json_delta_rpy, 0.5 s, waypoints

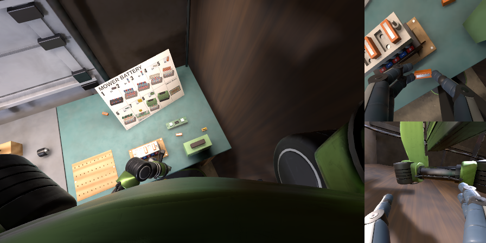R -2 -227 1275, -13 -2 99, -99 3 -13, 126, tips 0 -75 146, 12 74 147, -12 74 147. L 210 91 929, 31 3 -95, -40 -90 -16, 33, tips 0 21 147, 12 -32 147, -12 -26 148. Base. Head -7 68. Camera 85 -6 1794, 37 -4 -93, -12 -99 0

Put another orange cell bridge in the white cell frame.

{"right": {"position": {"x": -0.2, "y": 0.0, "z": 0.0}, "thumb": {"thumb_x": 0.0, "thumb_y": 0.1, "thumb_z": 0.0}, "index": {"index_x": 0.0, "index_y": -0.1, "index_z": 0.0}, "middle": {"middle_x": 0.0, "middle_y": -0.1, "middle_z": 0.0}}, "left": {"position": {"x": 10.0, "y": 22.8, "z": 29.3}, "rotation": {"roll": 14.8, "pitch": -9.6, "yaw": -43.5}, "grip": 0.14, "thumb": {"thumb_x": 0.0, "thumb_y": -4.5, "thumb_z": -1.2}, "index": {"index_x": 0.0, "index_y": -0.3, "index_z": 0.0}, "middle": {"middle_x": 0.0, "middle_y": 8.3, "middle_z": -1.8}}, "head": {"pan": -0.1, "tilt": -0.1}}
